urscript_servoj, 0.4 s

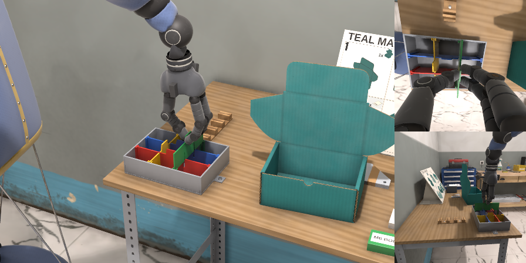R joints 145 11 -135 115 -40 32 -163, 677 0 112, 8 1 -100, 99 -14 8, 0, tips 0 -11 175, 15 9 177, -15 8 177. Torso joints 448. Camera 1142 -1302 924, -28 82 -50, 95 31 -2
servoj([2.5242, 0.1833, -2.3624, 2.0032, -0.7053, 0.5558, -2.8474])
rq_move(255)
set_thumb([0.000, -0.011, 0.175])
set_index([0.015, 0.009, 0.177])
set_middle([-0.015, 0.008, 0.177])
set_torso([0.448])

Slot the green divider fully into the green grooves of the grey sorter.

servoj([2.5117, 0.1685, -2.3670, 1.9978, -0.7116, 0.5549, -2.8488])
set_thumb([0.000, 0.006, 0.167])
set_index([0.015, -0.003, 0.172])
set_middle([-0.015, -0.005, 0.171])
